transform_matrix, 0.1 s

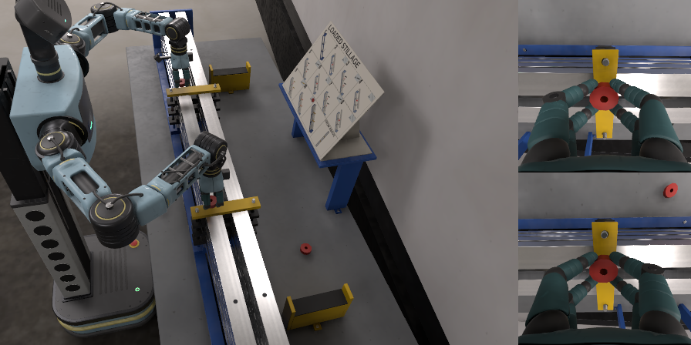R 439 -295 284, 0 0 -100, -1 100 0, 15, tips 19 -17 130, 19 14 130, -19 13 130, -19 -16 130. L 430 304 282, 0 0 -100, -2 100 0, 14, tips 19 14 130, 19 -17 130, -19 -15 130, -19 13 130. Base. Camera 306 -1061 1265, 23 64 -74, 96 -25 8
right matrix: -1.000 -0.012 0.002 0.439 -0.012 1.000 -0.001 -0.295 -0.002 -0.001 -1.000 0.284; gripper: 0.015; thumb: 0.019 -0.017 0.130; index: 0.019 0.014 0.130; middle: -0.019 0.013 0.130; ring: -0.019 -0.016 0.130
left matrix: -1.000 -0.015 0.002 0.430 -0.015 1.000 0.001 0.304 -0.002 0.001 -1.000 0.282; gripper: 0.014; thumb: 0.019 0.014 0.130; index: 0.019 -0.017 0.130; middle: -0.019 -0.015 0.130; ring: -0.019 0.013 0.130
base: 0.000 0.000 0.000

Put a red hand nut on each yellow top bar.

right matrix: -1.000 -0.011 0.002 0.421 -0.011 1.000 0.000 -0.295 -0.002 0.000 -1.000 0.282; gripper: 0.000; thumb: 0.018 -0.006 0.126; index: 0.019 -0.004 0.122; middle: -0.019 -0.003 0.123; ring: -0.019 0.002 0.123
left matrix: -1.000 -0.015 0.002 0.413 -0.015 1.000 0.002 0.305 -0.002 0.002 -1.000 0.281; gripper: 0.000; thumb: 0.018 0.002 0.125; index: 0.020 0.001 0.122; middle: -0.017 0.001 0.123; ring: -0.017 -0.002 0.124
